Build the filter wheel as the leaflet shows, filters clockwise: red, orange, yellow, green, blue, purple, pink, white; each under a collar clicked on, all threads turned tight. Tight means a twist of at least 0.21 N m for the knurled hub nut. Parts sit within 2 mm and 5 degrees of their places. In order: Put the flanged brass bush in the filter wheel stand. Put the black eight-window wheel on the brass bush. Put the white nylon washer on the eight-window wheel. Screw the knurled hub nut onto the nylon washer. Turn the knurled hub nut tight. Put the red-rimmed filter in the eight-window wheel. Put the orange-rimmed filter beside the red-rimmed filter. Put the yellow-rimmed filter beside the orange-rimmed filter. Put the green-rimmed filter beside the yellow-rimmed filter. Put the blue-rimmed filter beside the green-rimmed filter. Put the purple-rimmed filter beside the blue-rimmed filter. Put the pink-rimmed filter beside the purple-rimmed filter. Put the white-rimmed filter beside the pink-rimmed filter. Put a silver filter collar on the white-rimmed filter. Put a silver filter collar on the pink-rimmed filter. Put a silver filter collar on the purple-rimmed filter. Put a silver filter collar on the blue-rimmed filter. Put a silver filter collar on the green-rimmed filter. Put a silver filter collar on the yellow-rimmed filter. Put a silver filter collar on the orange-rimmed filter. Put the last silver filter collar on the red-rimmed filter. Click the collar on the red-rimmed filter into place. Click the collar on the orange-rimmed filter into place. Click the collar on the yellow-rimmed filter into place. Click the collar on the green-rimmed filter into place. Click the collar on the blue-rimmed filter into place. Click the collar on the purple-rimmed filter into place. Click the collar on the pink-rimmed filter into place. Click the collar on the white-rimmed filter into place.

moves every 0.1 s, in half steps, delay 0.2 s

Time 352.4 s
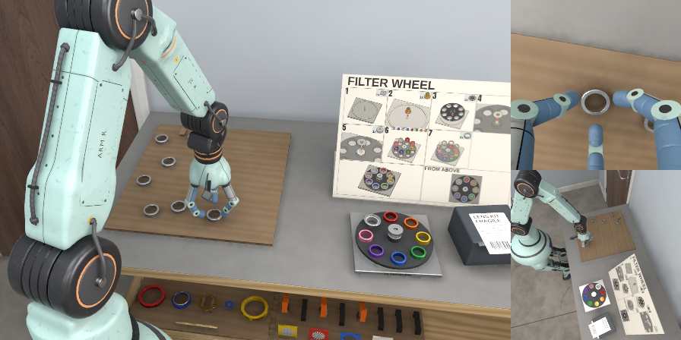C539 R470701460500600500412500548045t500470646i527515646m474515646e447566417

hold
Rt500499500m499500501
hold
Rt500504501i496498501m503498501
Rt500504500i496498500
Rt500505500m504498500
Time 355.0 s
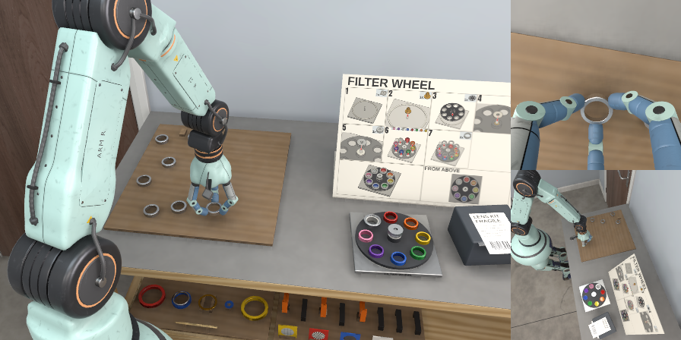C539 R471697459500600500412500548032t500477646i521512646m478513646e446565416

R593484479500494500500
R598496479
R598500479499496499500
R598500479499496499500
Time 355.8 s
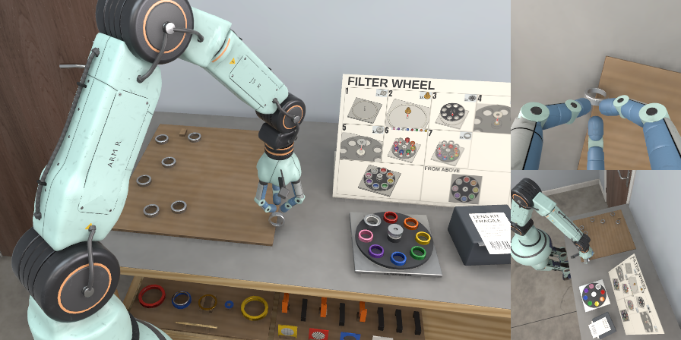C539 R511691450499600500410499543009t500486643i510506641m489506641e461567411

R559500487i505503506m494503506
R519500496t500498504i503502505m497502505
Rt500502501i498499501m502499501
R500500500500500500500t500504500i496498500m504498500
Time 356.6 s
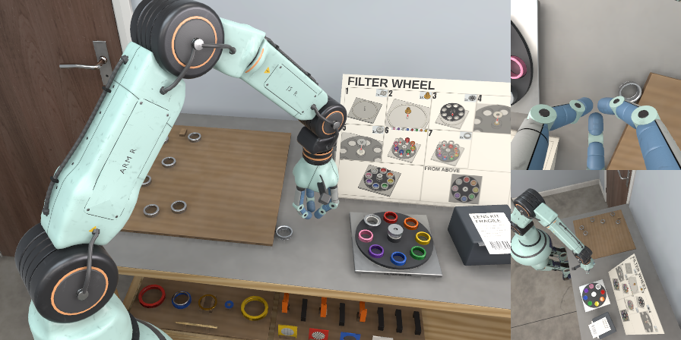C539 R527691446499600500409499541007t500488647i509505647m490506647e471572410

R490502501500494500500t500486500i513508500m488507500
R476508501500484500500t500474500i524514500m477513500
R467510500500476497500t500475500
R467510500500474497500
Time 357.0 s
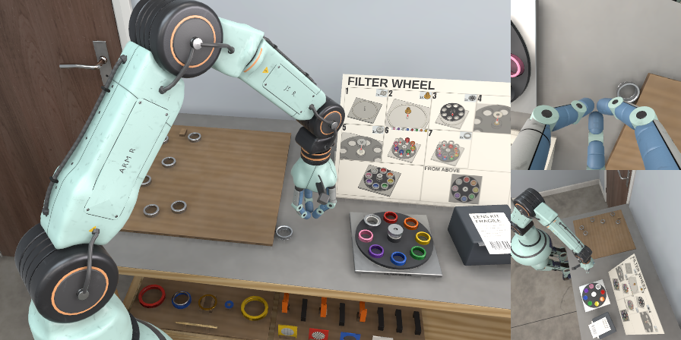C539 R525691446499600500407499538013t500484647i512507647m488507647e471572410

R467510500500474500500
R467512500500476503500
R476508501500482500500
R489504500500492500500
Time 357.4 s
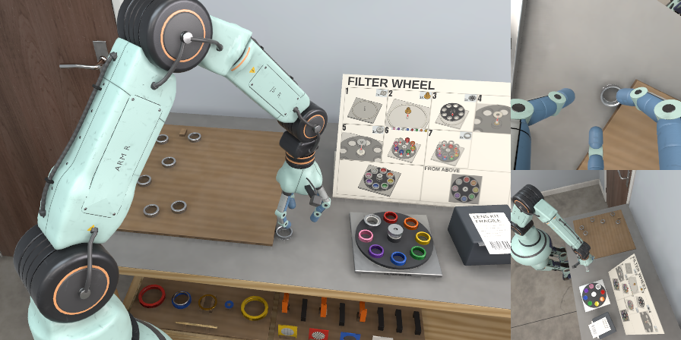C539 R518693447500600500402500519055t500464647i531518647m470518647e467570410

R497500500
hold
hold
R500518500
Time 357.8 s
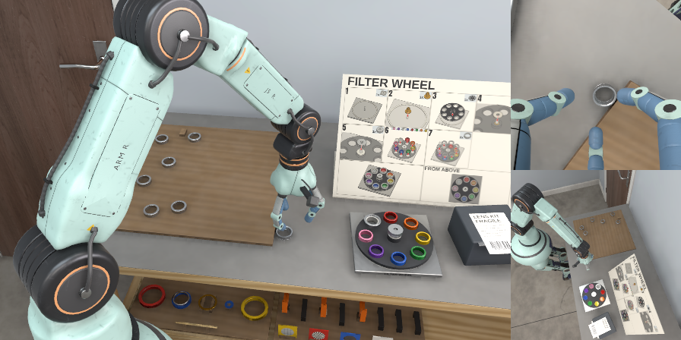C539 R516694447500600500401500514056t500464647i531518647m469518647e466570411

R500548500
R501558501
R503544500
R501524499
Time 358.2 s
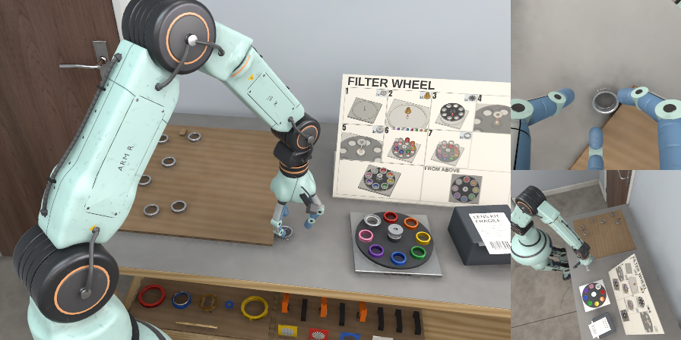C539 R516701447500600500401500514056t500464647i531518647m469518647e468572412

R499514499
hold
R500502500
hold
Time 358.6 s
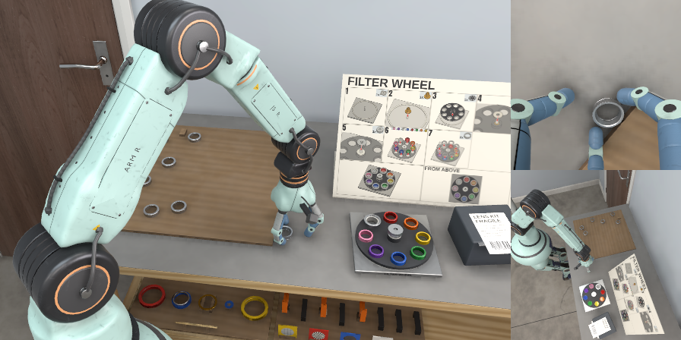C539 R516706447500600500401500514056t500464647i531518647m469518647e471575415

hold
Rt500506500i495497500m505497500
hold
Ri495497500
Ri498499500m501499500
Rt500505499i494496498m506497498
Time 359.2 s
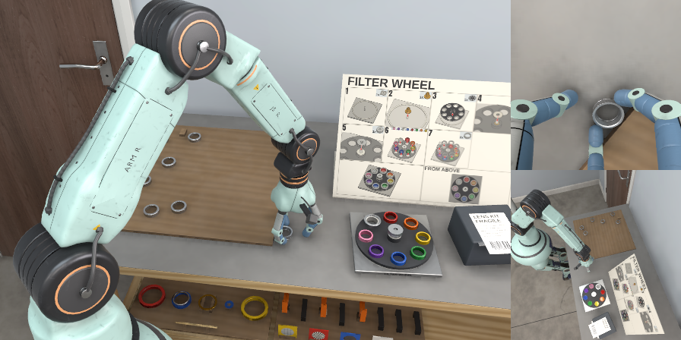C539 R516706447500600500401500514046t500469647i527516647m473516647e471575415

Ri494496498m506497498
Rt500505499i493496498m506497498
Ri494498498
hold
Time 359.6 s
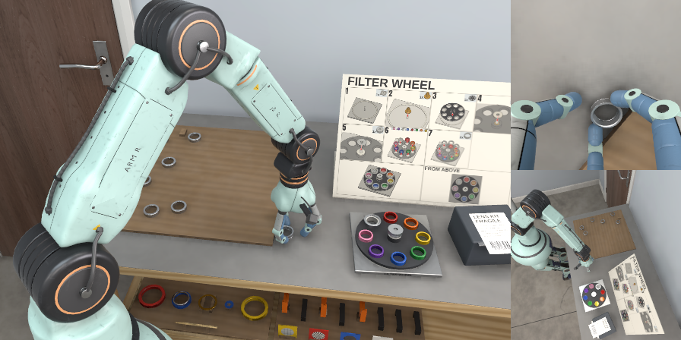C539 R516706447500600500401500514039t500474646i525513646m475513646e471575415

Rt500498501i499502501m502501501
Ri499502501
Rm503501501
Ri497501500m504500500
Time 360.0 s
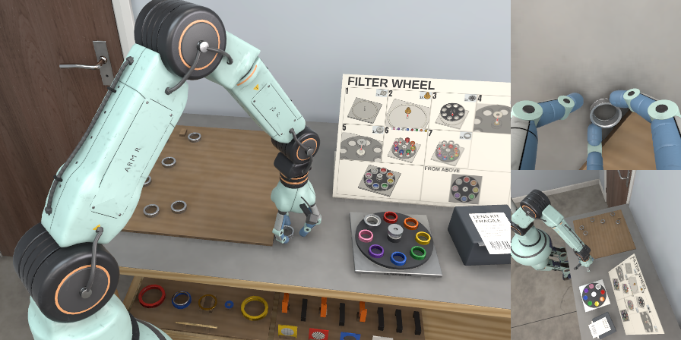C539 R516706447500600500401500514039t500474646i525513647m474514647e471575415

Ri497500499
Ri496500499m504500499
R500498500m504500499
R500490500m505500499
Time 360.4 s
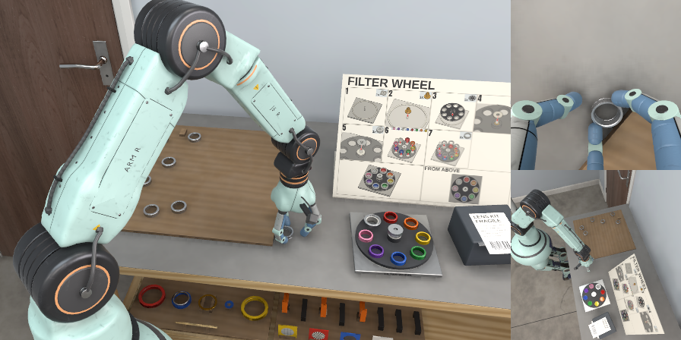C539 R516706447500600500401500514040t500473647i526514647m475514648e471575415

R500474500i495499499
R496456501500502500500i495499498m505500498
R483440502500516500500
R466434507500530500500i494499498m505500498
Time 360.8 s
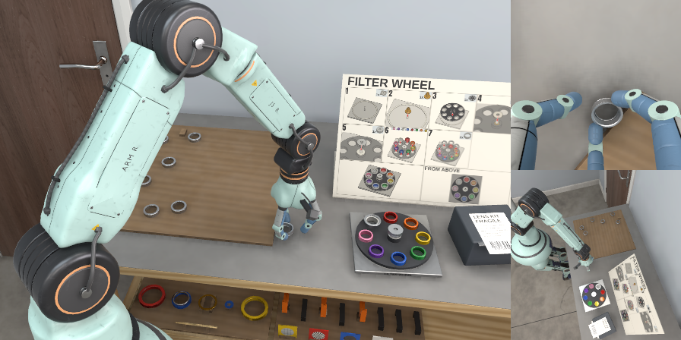C539 R516702447500600500401500514040t500473647i525514647m475514647e470574414

R439456513500536500500m506499498
R419486515500536500500
R420504517499534501500i494499498
R432508515499534501500
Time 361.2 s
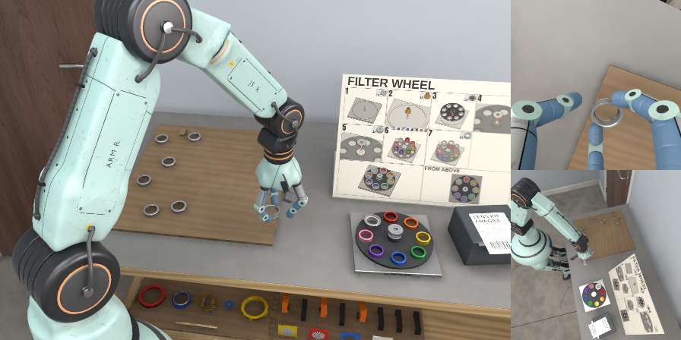C539 R506691449501600500406500535040t500473647i525514647m475514647e461566410

R447508511500536500500i493499498m507499498
R464506506501534501500
R484504504501520501500
Ri493498498
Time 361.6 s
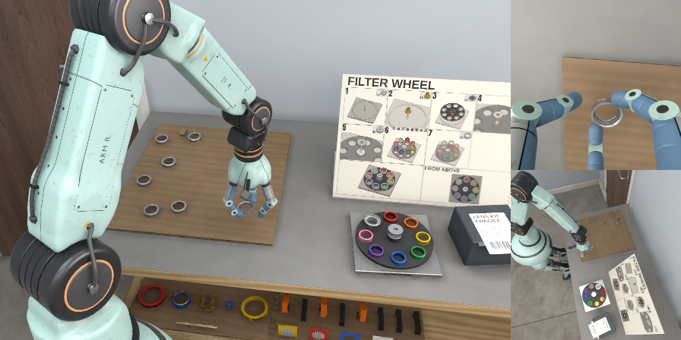C539 R492693452501600500419501558040t500473647i525514647m475514647e453564410

R500500500i492498498m508499498
hold
R500500500497500497500
R499498501489500488500
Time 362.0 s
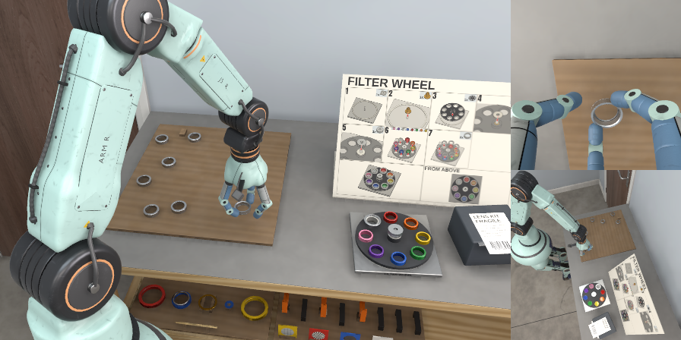C539 R491693452500600500422500563040t500473647i525514647m475514647e453564410

R496496501481498479500i492499498m509498498
R496496504477498472500i491499498
R496498504477500469500
R496500504478500471500
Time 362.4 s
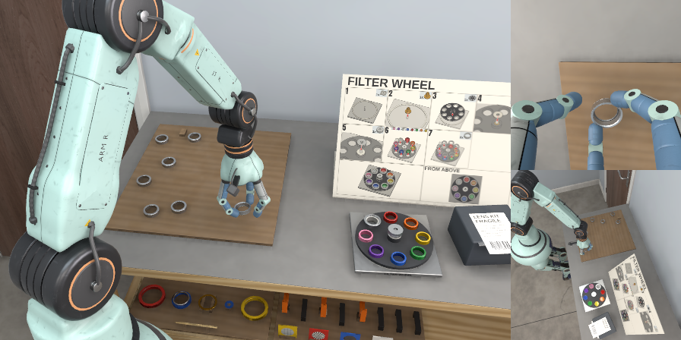C539 R491692452511599490423514562039t500473647i525514647m475514647e451564412

R496502504478500471500
R496502507478500471500
R494502505478500471500i490499497m510499497
R494504505477500469500
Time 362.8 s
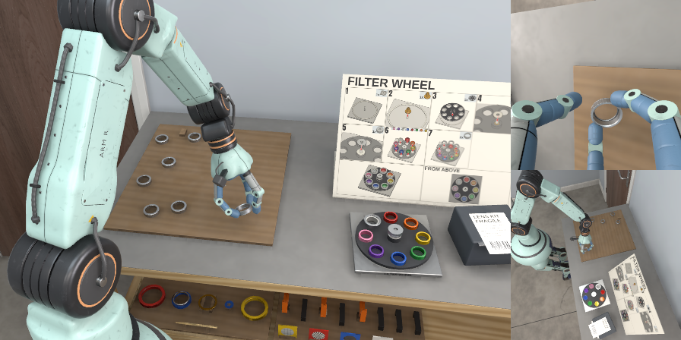C539 R490692452532591474429541557039t500473647i525514647m475514647e446567418

R494506505478500471500
R494508505477500472500m510498497
R496508504477500472500i489499497
R494510505478500471500
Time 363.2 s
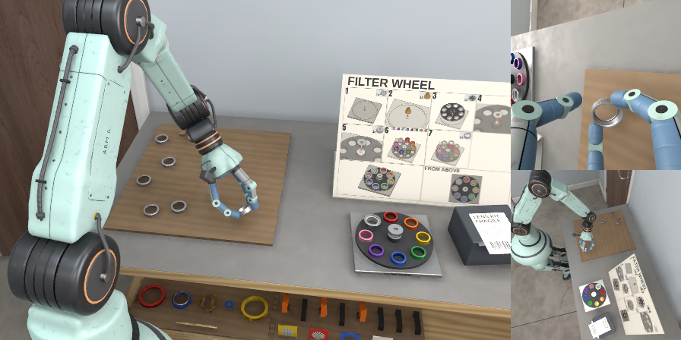C539 R489693453550577460440564548039t500473647i525514647m476514647e443573428

R493512504478500471500
R493512504478500471500i489498497m511498497
R494514505478500471500
R494516505477500472500m511499496
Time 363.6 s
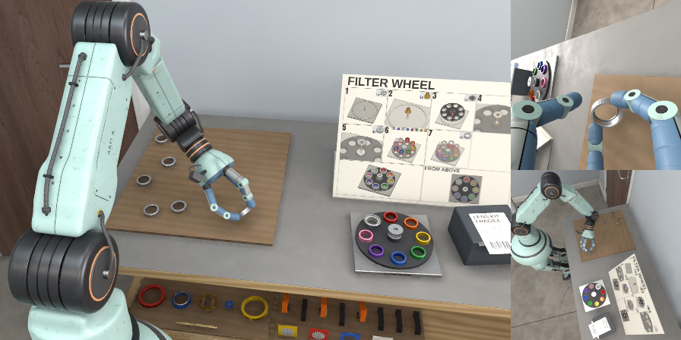C539 R488694454564557448456582536039t500473647i524514647m475514647e440584439

R496514504480500475500
R497508503488498484500
Rm511499497
Ri488498496m512499497
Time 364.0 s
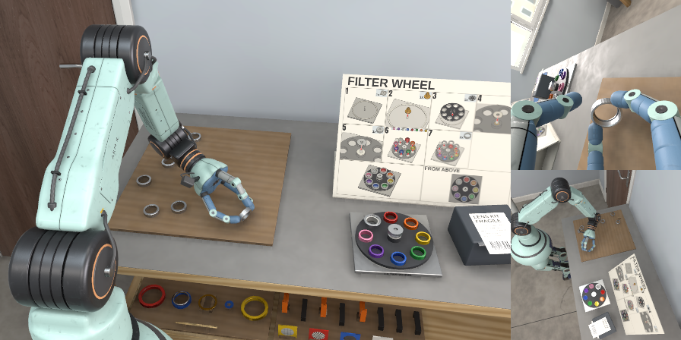C539 R488697455573535441473594522039t500473647i525514647m476513646e437597449

hold
hold
R497502503
R494504505i488498496
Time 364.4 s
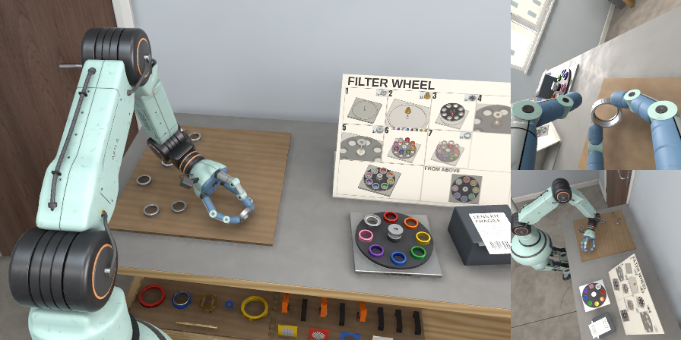C539 R488697455574534441474594521039t500473647i524514647m475514647e436599450

R491504505m513498496
R491504505
R491504508
R491504508i487498496
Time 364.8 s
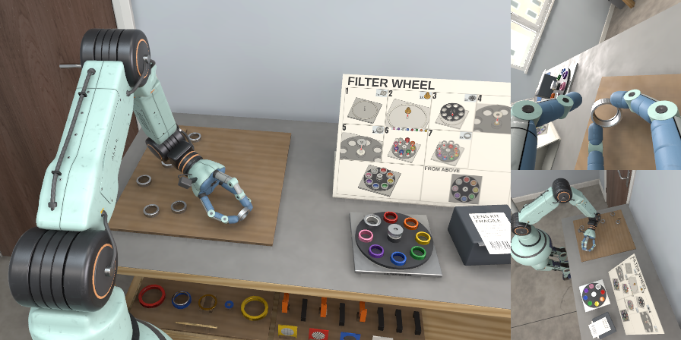C539 R486697456574534441474594521039t500473647i524514647m475514647e436600450

R491506505
R493504504
Rm514498496
hold
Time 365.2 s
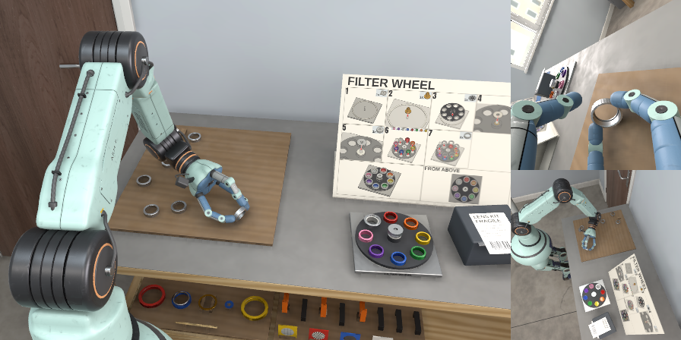C539 R484698457574534441473594521039t500473647i524514647m475514647e435601451

Rm514498495
hold
R499500501
R496502504
R493504507
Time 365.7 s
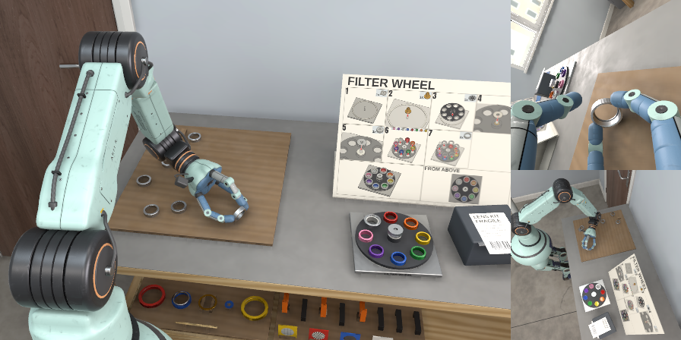C539 R484698457573534441473594521039t500473647i524514647m476514647e434601451

Ri486497496
Rm514498496
hold
Ri485498495
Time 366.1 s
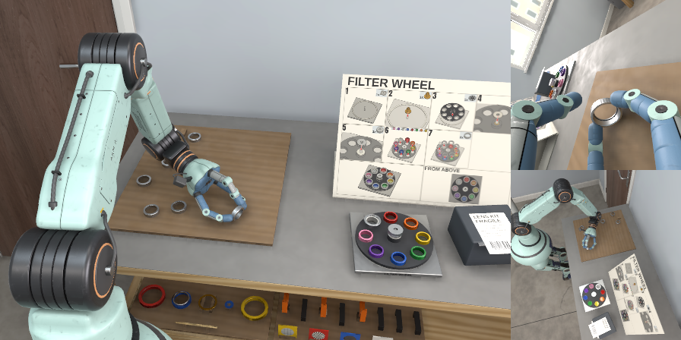C539 R483699458573534441473594521039t500473647i525513647m476513646e434602452

hold
Rm515498495
R497500503
R494502505i485499495
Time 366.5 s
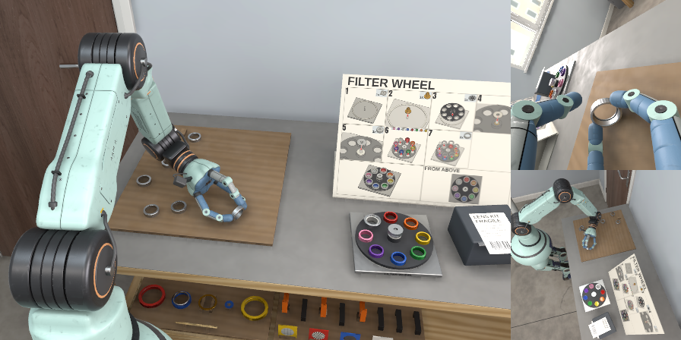C539 R483699458573534441473594521039t500473647i524513647m476514647e434602452

R493502507500502500500
hold
hold
hold
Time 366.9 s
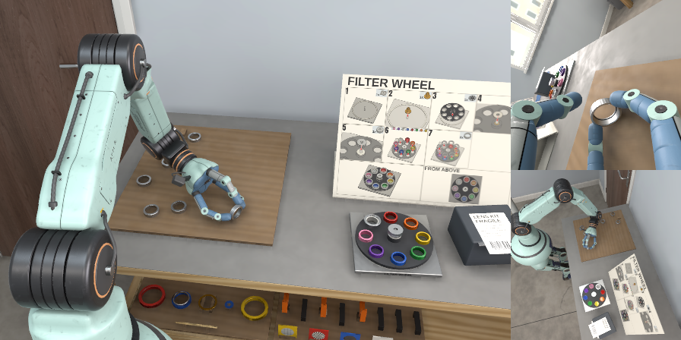C539 R482699459573534441474594521039t500473647i524513647m476514647e433603452

R497502503
R493502504m516498495
R493502504
R497502503
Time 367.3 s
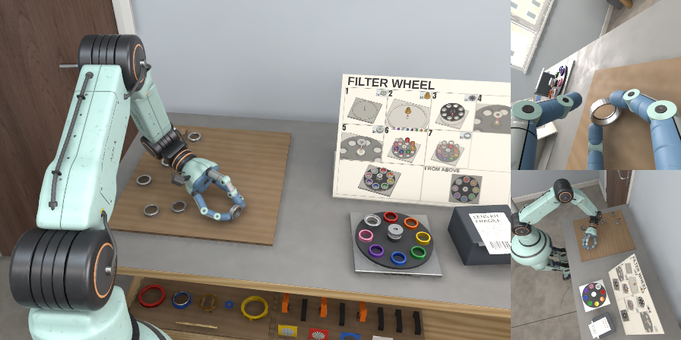C539 R482699460573534441474594522039t500473647i524513647m476514647e433603452

Ri484500495
Ri484500494
Rm516499495
R497502503
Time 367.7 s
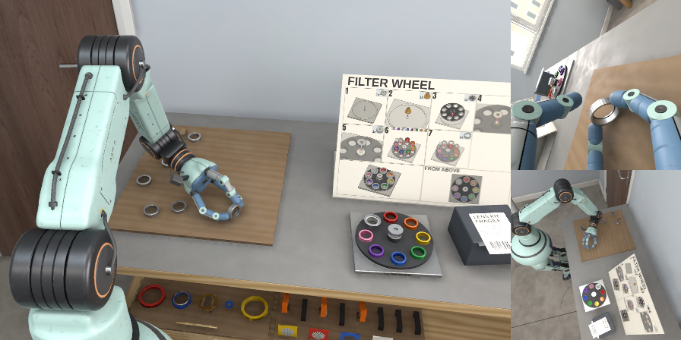C539 R481699460573534441474594522038t500473647i524513647m476513647e433604452

R494502505
R493502507i484501495
R496502504
Rm516500494
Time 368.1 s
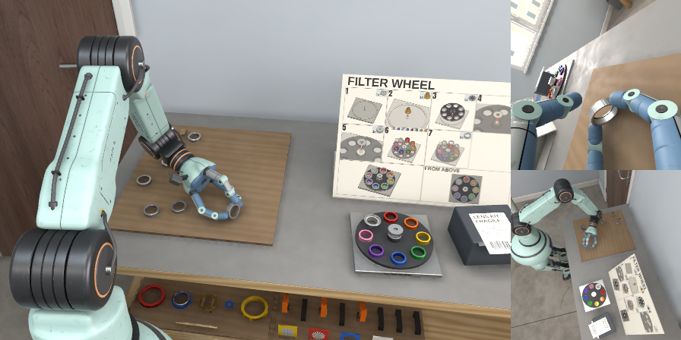C539 R480700461573534441474594522038t500473647i524513646m476513647e432604452

hold
Rm517500494
R499502501i483501495
R496502504
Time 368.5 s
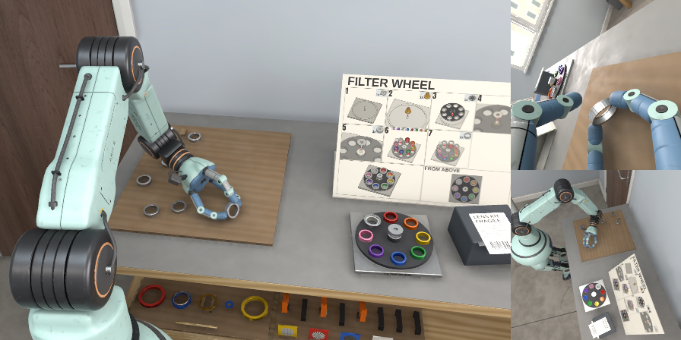C539 R480700461573534441474594521038t500473647i524513646m476513646e432604453

R493502507i483502495
R494502505m517501495
R497502503i483501495
hold
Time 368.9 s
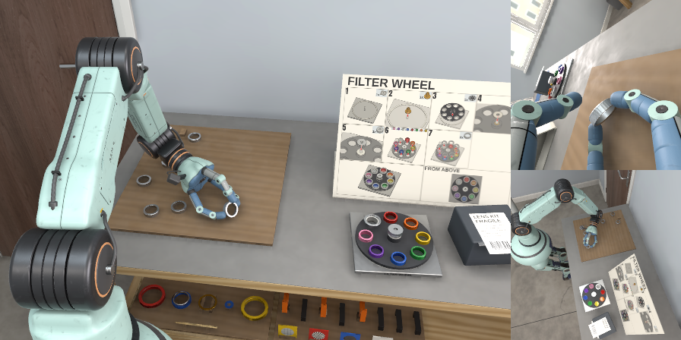C539 R479700462573534441474594522039t500473647i524514646m476513646e431605453

hold
R500500500t500491500i490505496m510505496
R500498500t500490500i493507497m507507497
Ri494507497m505507497
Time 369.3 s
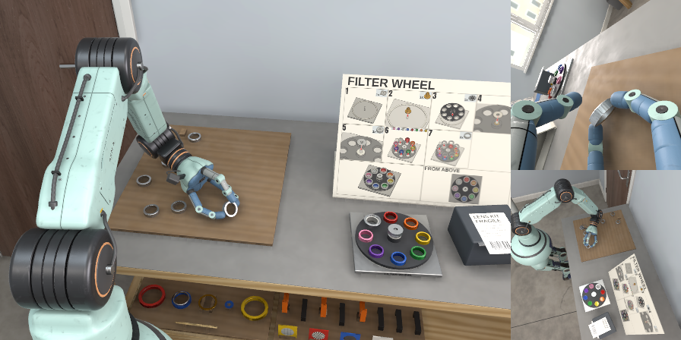C539 R479700462573534441474594522039t500473647i524514647m476514646e431605453

Ri496504498m504504498
Ri496504498m503503498
Ri497503499m503503499
Ri499501499m502503499
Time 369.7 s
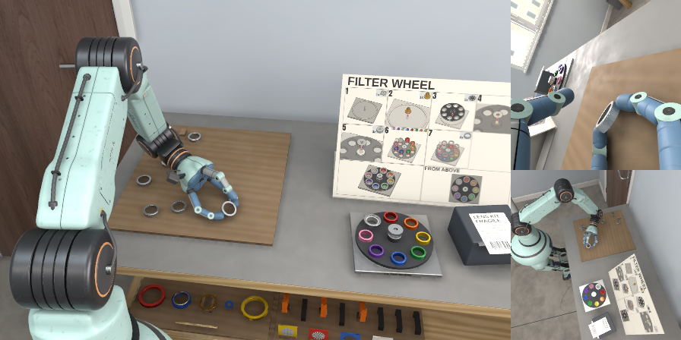C539 R479700462573534441474594522052t500463647i525521645m475521645e431605453

R500498500i500500499m501502500
R500492500i501499500m500502500
R500484500i502498501m499501501
R500474500i502498501m498499501
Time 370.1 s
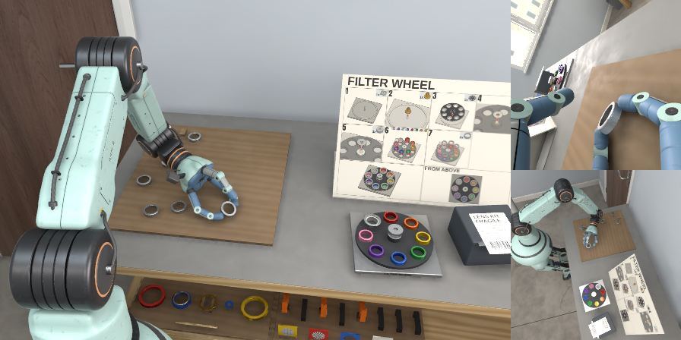C539 R479699462573534441474594522054t500463647i526522645m475523645e431605453

R500470500501500501500i503498501m495496501
R500478500509500513500i504498501m495495501
R500488500518500522500
R500492500522500526500
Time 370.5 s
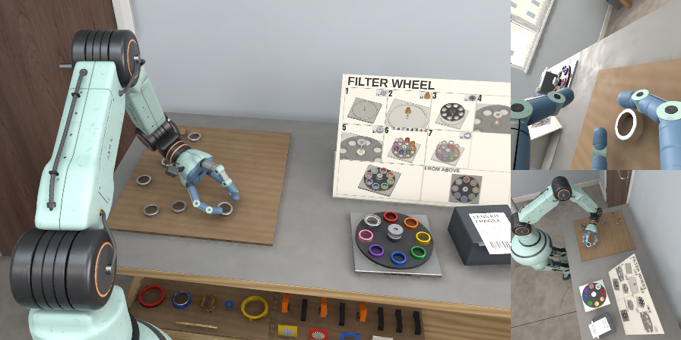C539 R479694462572536441472593523056t500463647i529520646m471521646e431600451

R500494500522500529500m499500500
R499496499522500529500m499500500
R500496500523500531500
R500494500523500531500
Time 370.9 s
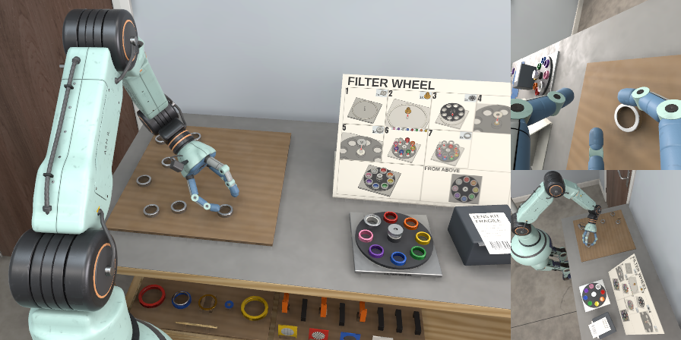C539 R478693462563559449454581537057t500463647i531519646m469519647e433588443

R501494499522500529500
R501496499522500529500
R500496500523502528500
R500496500523502528500
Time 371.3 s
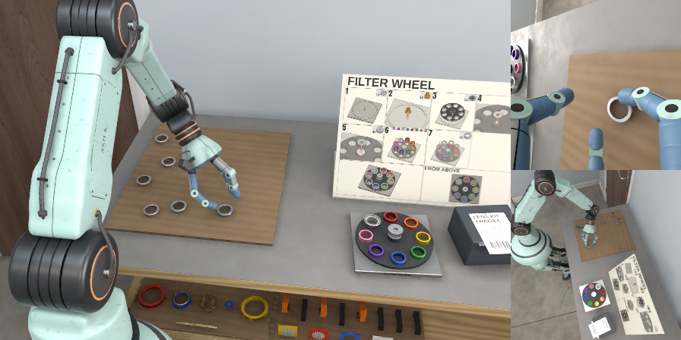C539 R478693463548578461439562549058t500463647i531519646m468519647e437577434

R499496499522500529500
R501496499522500529500
R501496499522500529500
R500496500522500529500
